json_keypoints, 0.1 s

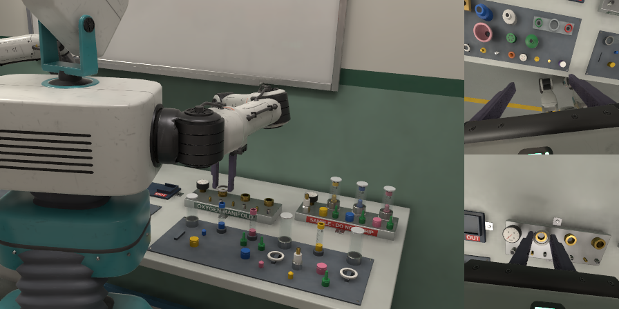R 598 -234 819, 0 0 -100, -31 -95 0, 40. L 366 141 1008, 0 0 -100, 0 -100 0, 128. Base. Camera -821 -373 1435, 94 8 -34, 9 -100 3
{"right": {"points": [597.8, -234.8, 939.4, 607.5, -205.9, 819.5, 589.1, -263.0, 819.3]}, "left": {"points": [366.2, 141.5, 1127.8, 366.2, 67.4, 1007.8, 366.2, 215.4, 1007.8]}, "base": [0.0, 0.0, 0.000]}

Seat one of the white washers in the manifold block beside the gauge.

{"right": {"points": [598.2, -233.9, 935.4, 607.4, -206.8, 815.5, 590.1, -260.3, 815.3]}, "base": [-0.1, 0.0, 0.000]}
